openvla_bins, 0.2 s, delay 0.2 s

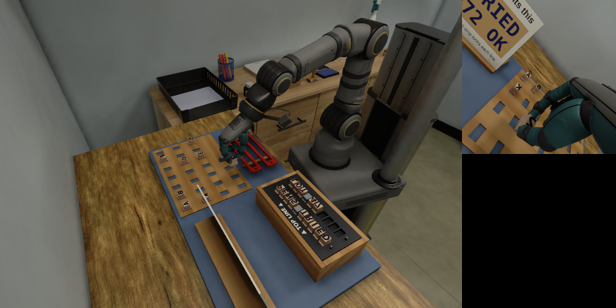R 3 7 668, -2 74 67, -89 28 -35, 1, tips 18 26 104, 18 51 105, 5 28 69. Base. Camera 550, -1 -76 -65

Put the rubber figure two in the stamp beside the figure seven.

155 138 107 130 126 130 1 128 128 128 128 128 128 128 128 128 128 128 128
